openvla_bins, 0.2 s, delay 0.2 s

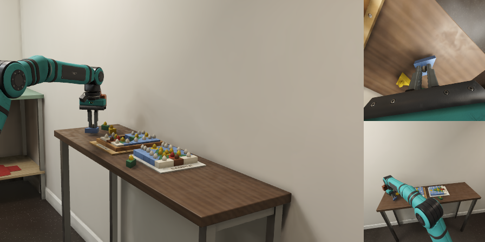R -405 18 1923, -3 98 19, -100 -4 7, 14. Camera 437, 3 -98 -19

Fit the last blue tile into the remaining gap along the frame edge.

144 119 111 129 74 117 15
